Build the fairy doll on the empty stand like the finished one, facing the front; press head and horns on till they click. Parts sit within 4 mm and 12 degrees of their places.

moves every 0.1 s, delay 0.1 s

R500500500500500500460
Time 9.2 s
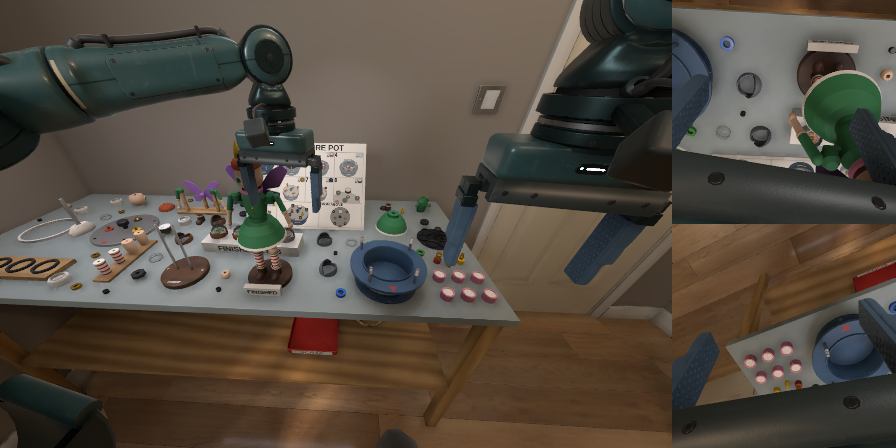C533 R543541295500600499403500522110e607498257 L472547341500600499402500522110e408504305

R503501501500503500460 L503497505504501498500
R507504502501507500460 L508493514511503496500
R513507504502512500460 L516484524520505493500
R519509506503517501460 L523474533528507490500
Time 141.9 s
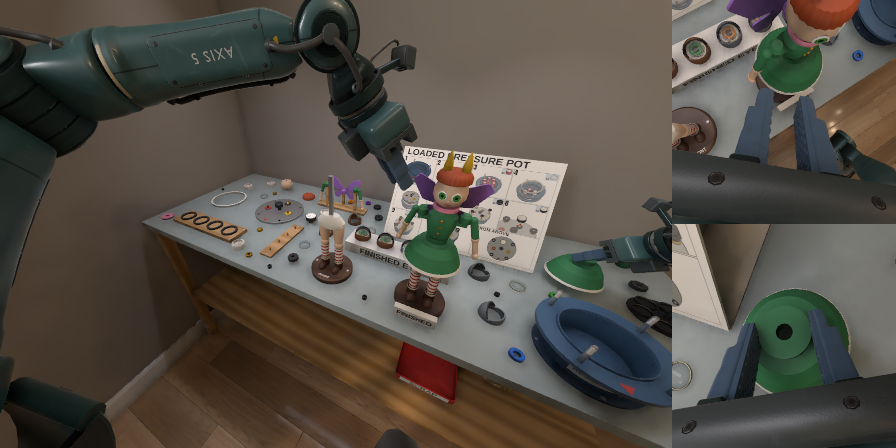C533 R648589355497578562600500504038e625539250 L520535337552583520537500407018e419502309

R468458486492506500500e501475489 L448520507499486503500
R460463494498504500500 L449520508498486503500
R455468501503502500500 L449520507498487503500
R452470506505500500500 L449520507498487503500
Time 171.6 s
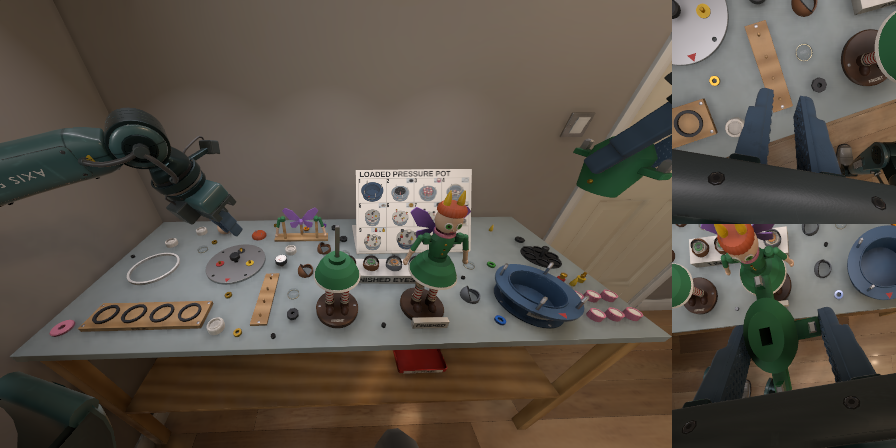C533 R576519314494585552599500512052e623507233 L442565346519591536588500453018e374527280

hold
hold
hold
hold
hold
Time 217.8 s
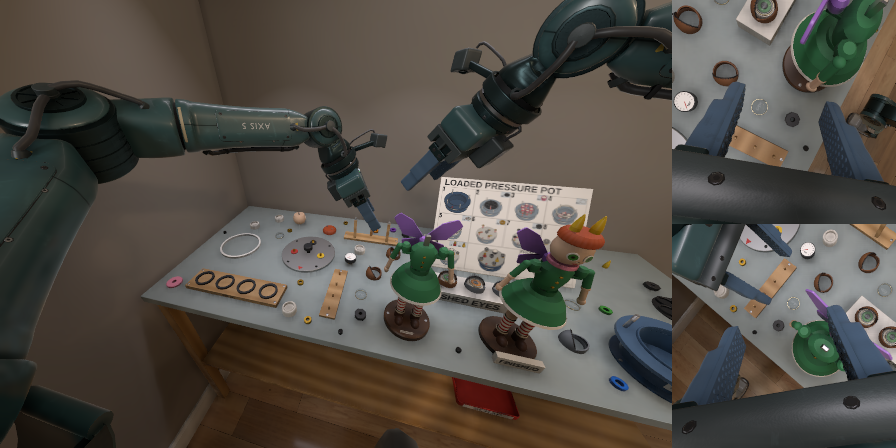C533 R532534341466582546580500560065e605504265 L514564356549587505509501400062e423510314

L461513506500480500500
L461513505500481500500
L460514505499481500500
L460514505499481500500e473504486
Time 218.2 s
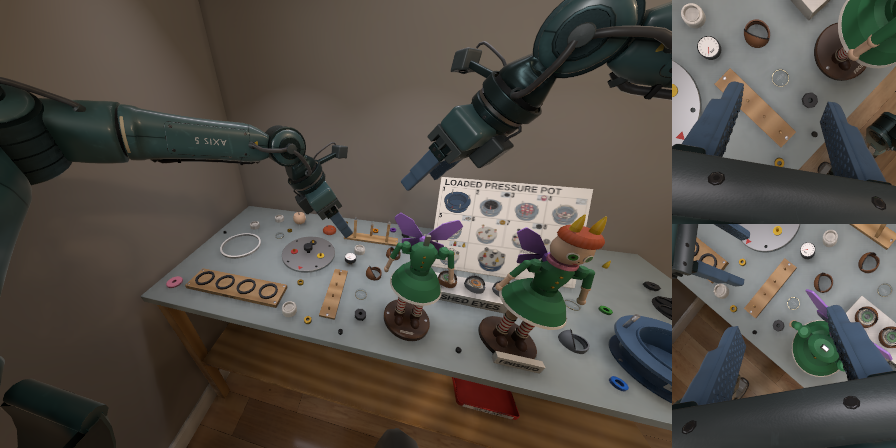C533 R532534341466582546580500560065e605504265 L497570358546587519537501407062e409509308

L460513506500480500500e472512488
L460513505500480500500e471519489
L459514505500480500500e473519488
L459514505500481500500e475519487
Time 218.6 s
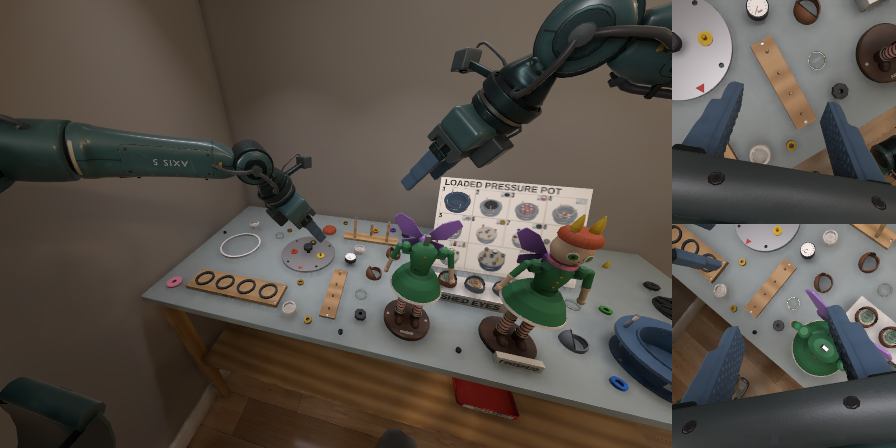C533 R532534341466582546580500560065e605504265 L480576360539586531562500421062e397513303

L459514505500481500500e477518486
L459514505500480500500e480515486
L459514504500480500500e481515485
L459513504500480500500e481519485
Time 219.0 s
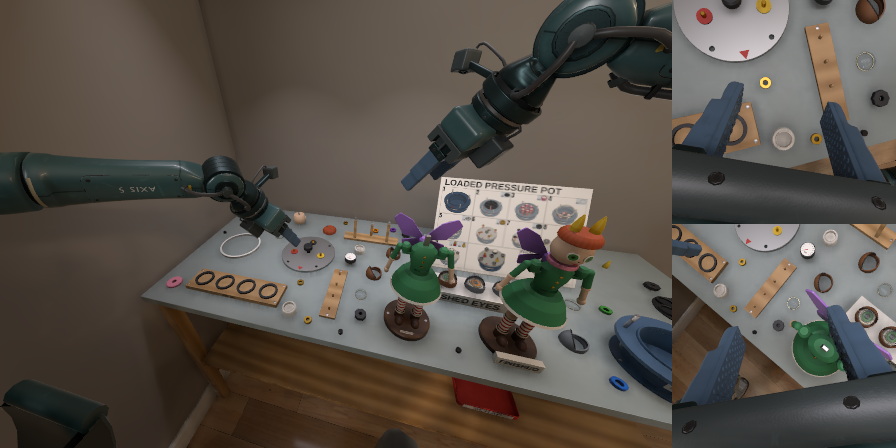C533 R532534341466582546580500560065e605504265 L463582362529586541581501442062e387520297

L458514504499481500500
L458514504499481500500
L459514504500480500500
L459514504500480500500
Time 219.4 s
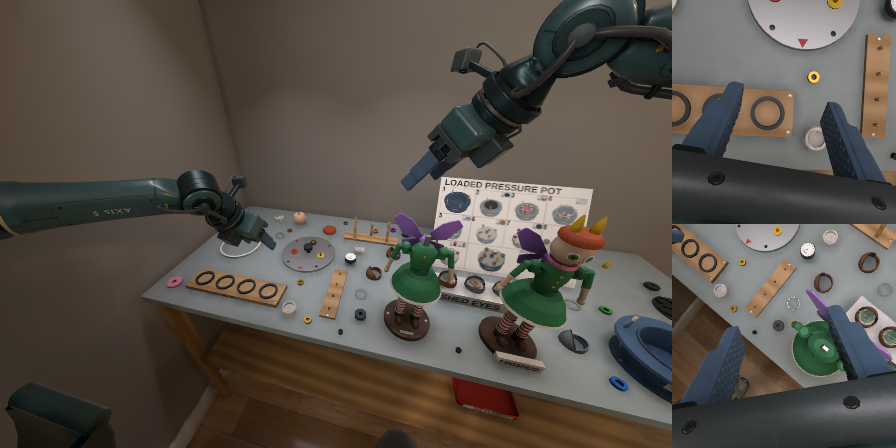C533 R532534341466582546580500560065e605504265 L445587364517587547594500467062e380527290

L459513504500480500500
L458513503500480500500
L458513503500481500500
L458514503500481500500
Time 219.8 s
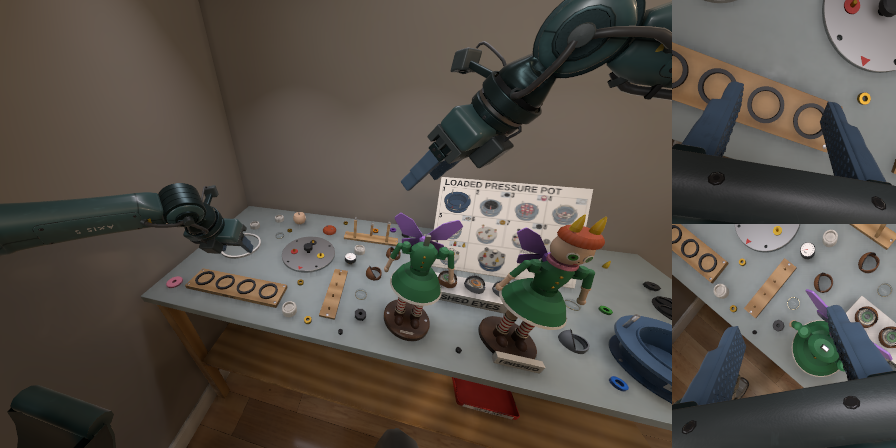C533 R532534341466582546580500560065e605504265 L428593365502586550600500495062e375532285

L459514503500481500500
L459514502500480500500
L459513502500480500500
L459513502500480500500
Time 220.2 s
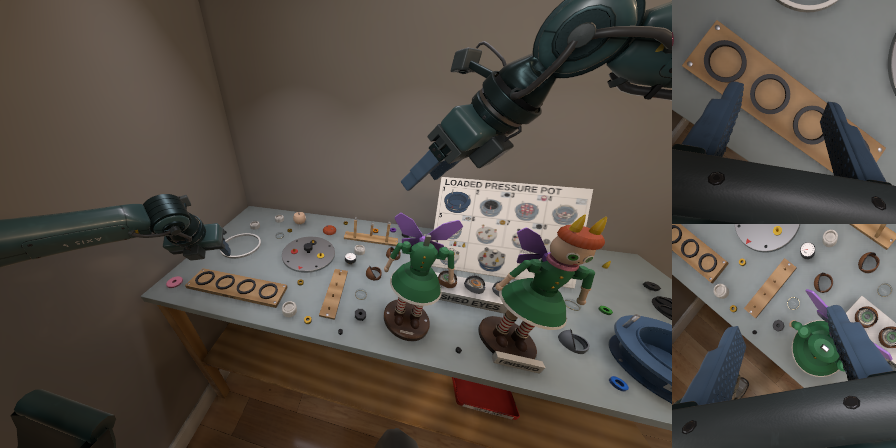C533 R532534341466582546580500560065e605504265 L411599366488586549597500523062e373536281

L459513502500481500500
L459514501500481500500
L459514501500480500500
L459514502500481500500
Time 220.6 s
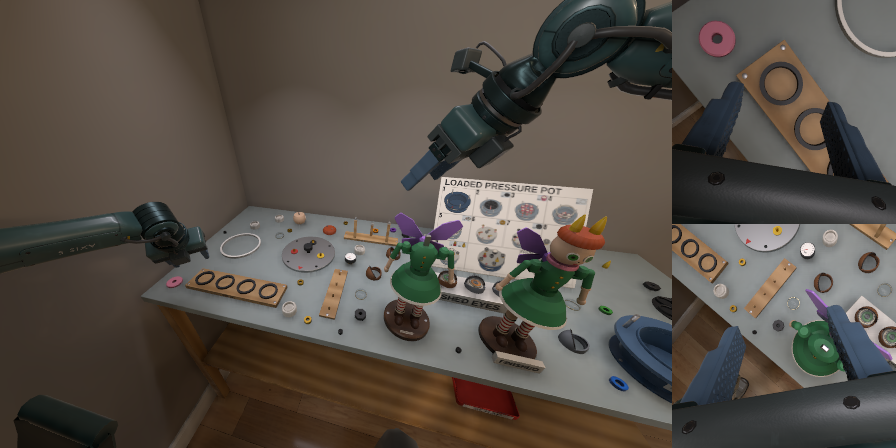C533 R532534341466582546580500560065e605504265 L393605366475586544587500550062e372538279

L462517504500483500500
L466520505500485500500
L477521506500491500500
L487518507
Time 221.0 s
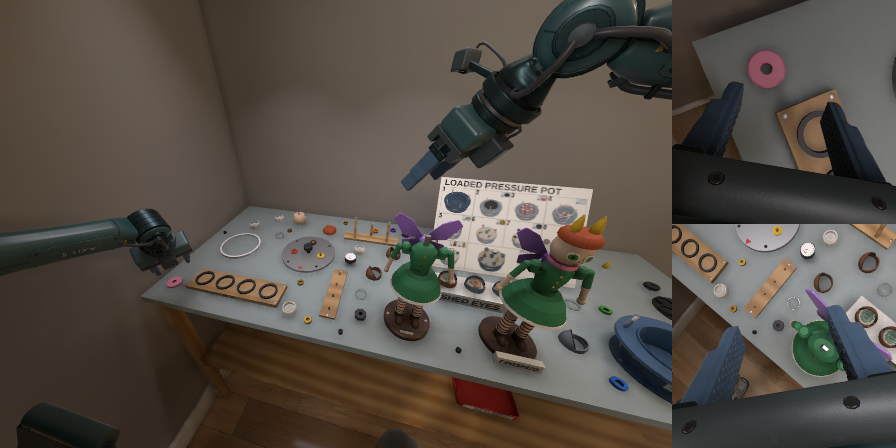C533 R532534341466582546580500560065e605504265 L377612367465586536571500570062e373539281

L495511505
hold
hold
hold
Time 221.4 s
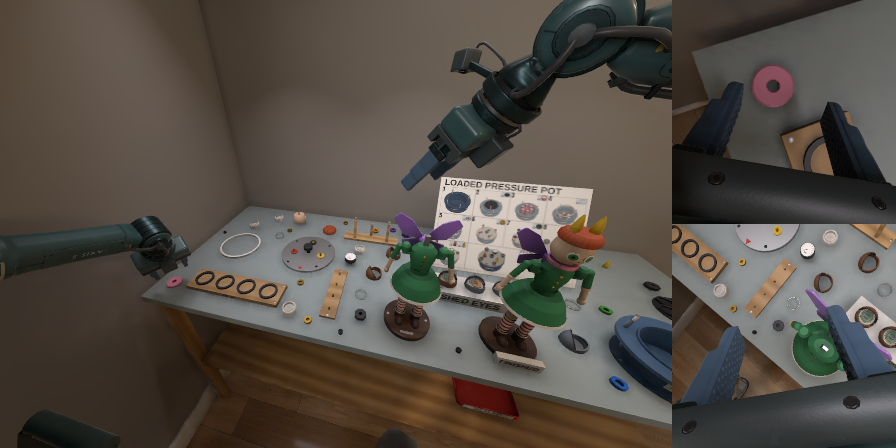C533 R532534341466582546580500560065e605504265 L373617369464586535569500572062e374539284

hold
L497509499
L493519499
Re500500500 L490526502e505509508
L489527506e507510511
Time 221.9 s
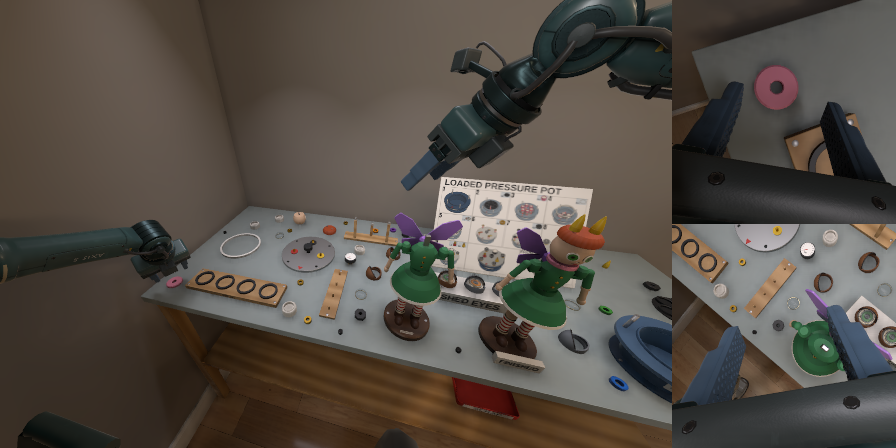C533 R532534341466582546580500560065e605504265 L372620369464586535569500572062e375540285

L491523507
L493518507500500500500
L496509504
L499503501
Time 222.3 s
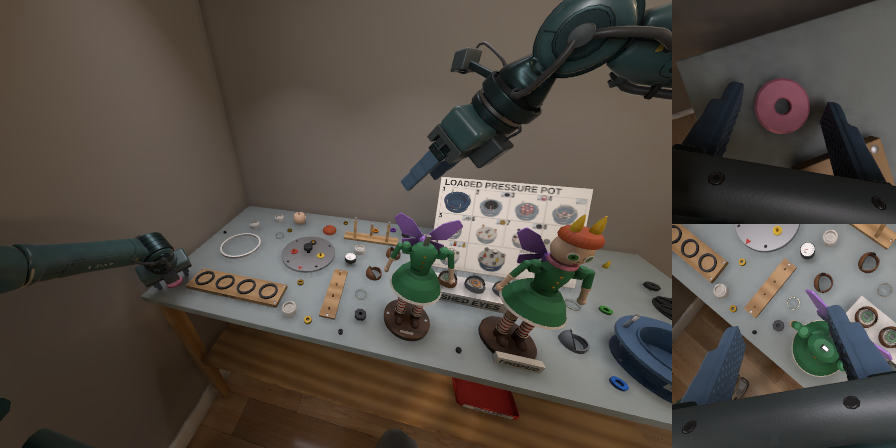C533 R532534341466582546580500560065e605504265 L368630371464586535569500572062e378543289

L500500500
hold
L500500500500500500460
L500500500500500500460
L500500500500500500460
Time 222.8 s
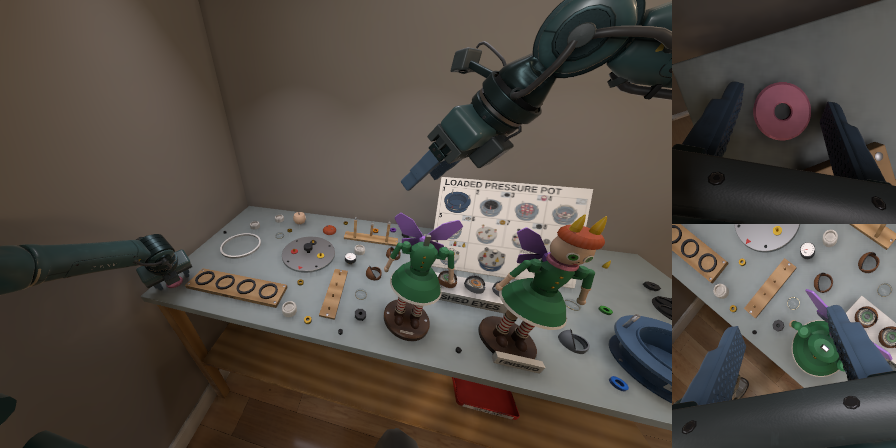C533 R532534341466582546580500560065e605504265 L368631372464586535569500572057e378544290

L500500500500500500460
L500500500500500500490
L500500500500500500490
R502500499 L500499500500500500490
R514499493500504500500 L499492499
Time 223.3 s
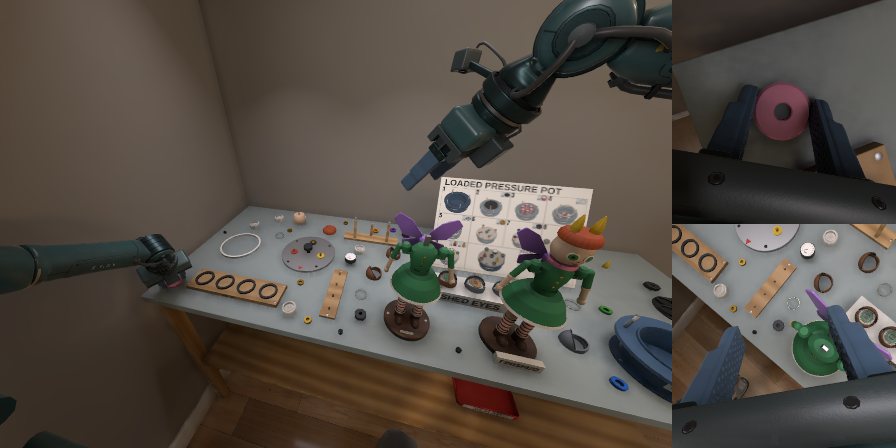C533 R532534341466582546580500560065e605504265 L368631372464586535569500572042e378544290

R529499487500508500500 L502484499
R543498480500511501500 L515477496500503501500
R550498477500512501500 L531475493500507501500
R553498476500513500500 L543475490500510500500
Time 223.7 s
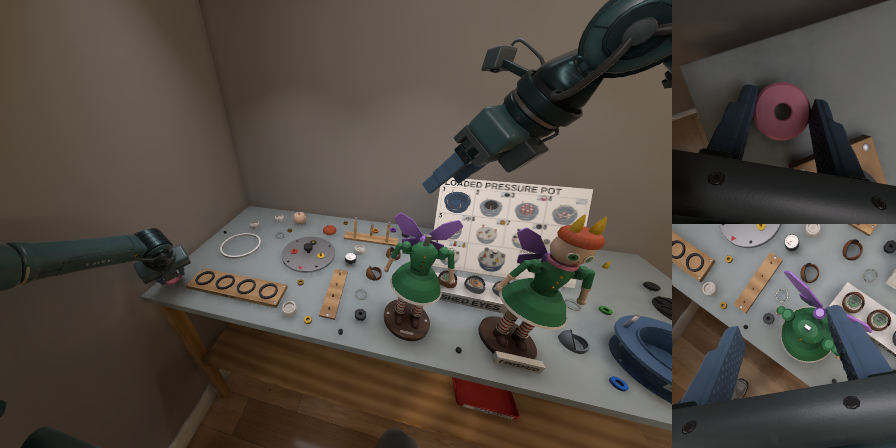C533 R543534336470582549585500552065e612505257 L370625371464586536571500571042e376542287

R553498475500513500500e523511459 L550477488500511500500
R552498475500513500500 L552479487500512500500
R552498475500513500500 L553479488500512500500
R553498476500513500500 L553479488500512500500
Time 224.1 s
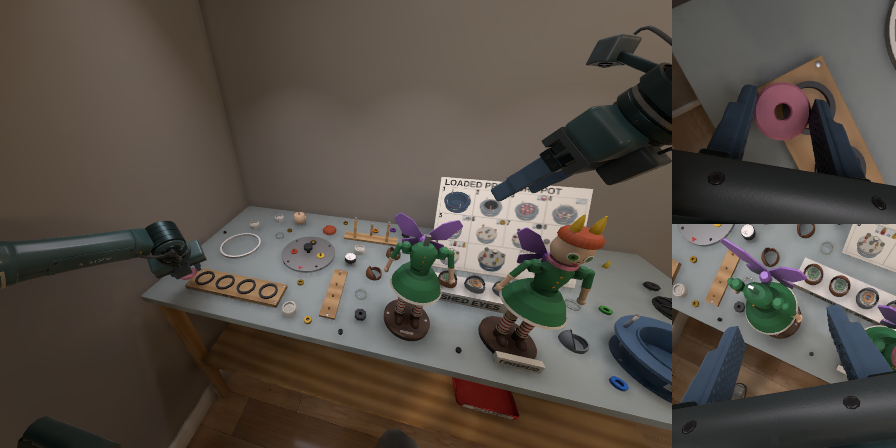C533 R565533326479581555594500535065e622511240 L390615367470586541581500559042e374540283

R552498476500513500500 L553480488499512500500e504494506
R546498479500512499500 L552480487499512500500e506490509
R536499483500510499500 L552479487500511500500
R521499490 L553479487500511500500
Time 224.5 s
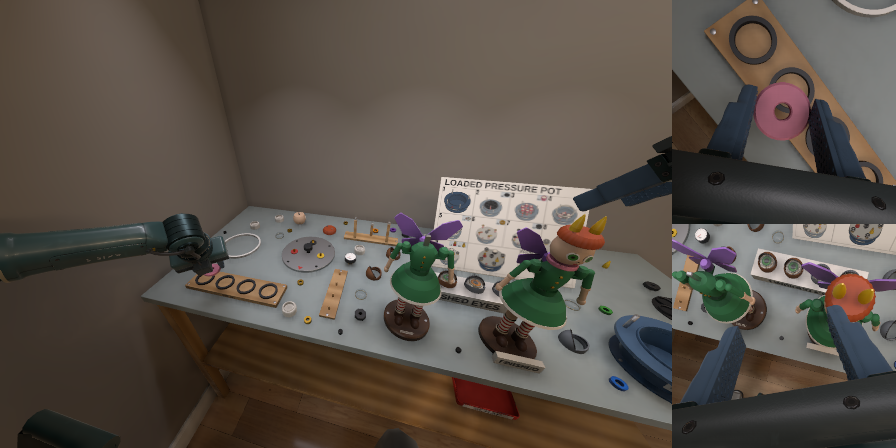C533 R586532316490581558598500517065e628520226 L412607362477586545590501544042e375538285

L553479488499512500500
L553480488499512500500
L553480487500512499500
L553480486500512499500e521487522
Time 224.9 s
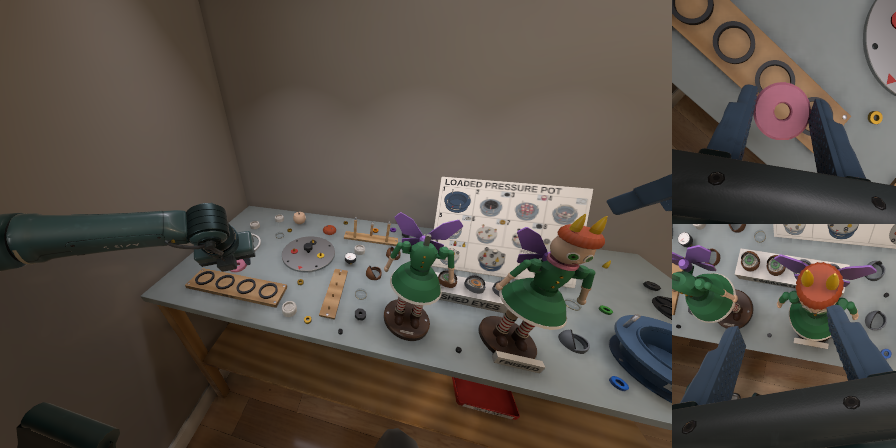C533 R591531313493581558599500513065e629522223 L434597357485586548596501528042e380534292

L553479487500512500500e523483523
L553479487500512500500
L553479487499512500500
L553479487499512500500
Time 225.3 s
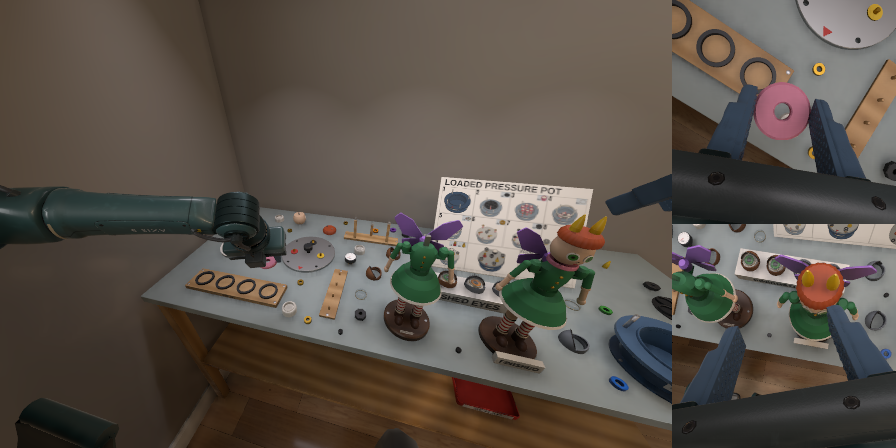C533 R591532313493581558599500513065e629522223 L457589351494586550599501512042e390529302

L553479486500511500500e534483521
L553479486500511499500e536482518
L553479486500512499500e537484516
L553479486500512500500e538485514
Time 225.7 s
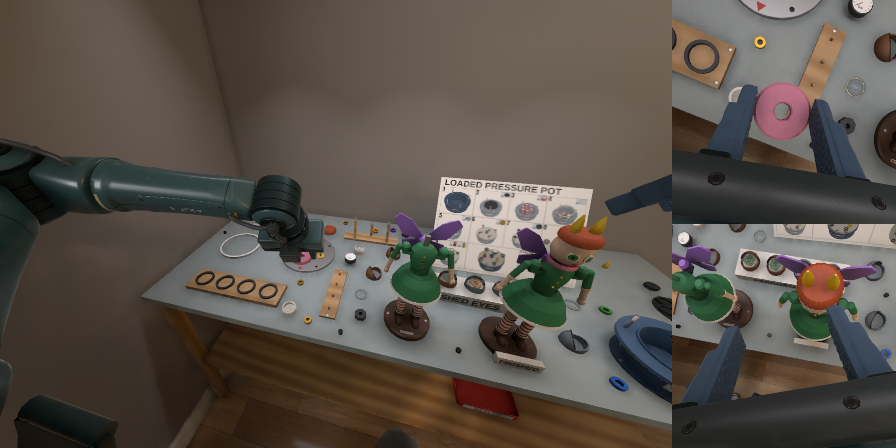C533 R591532313493581558599500513065e629522223 L479580346502586550600501495042e404522311

L552479486500512500500e540485512
L553479486500512500500e540487510
L553479486500512500500e541487507
L553479486500512500500e541488504
